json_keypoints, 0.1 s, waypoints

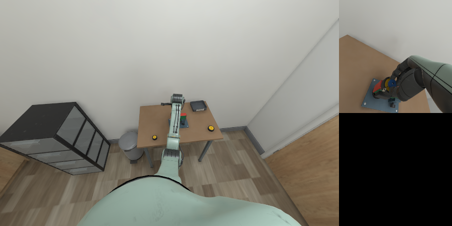R 665 -353 169, -3 1 -100, 85 -53 -3, 15, tips 19 38 148, 32 75 151, 8 68 149, -14 50 74. Base. Head -26 48. Camera 102 -35 863, 61 -29 -74, -43 -90 0
{"arm": {"points": [669.2, -354.9, 289.4, 650.7, -344.2, 170.0, 680.2, -362.7, 168.9], "thumb": [18.9, 37.6, 148.4], "index": [31.9, 75.2, 151.1], "middle": [7.6, 67.8, 148.7], "ring": [-13.6, 49.7, 74.0]}, "base": [0.0, 0.0, 0.000], "head": [-0.447, 0.832]}

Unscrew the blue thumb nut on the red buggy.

{"arm": {"points": [668.3, -354.5, 288.4, 654.9, -348.7, 168.8, 674.4, -356.7, 168.1], "thumb": [20.2, 45.5, 146.1], "index": [30.0, 65.4, 148.1], "middle": [7.8, 65.8, 147.6], "ring": [-13.5, 49.5, 72.7]}}
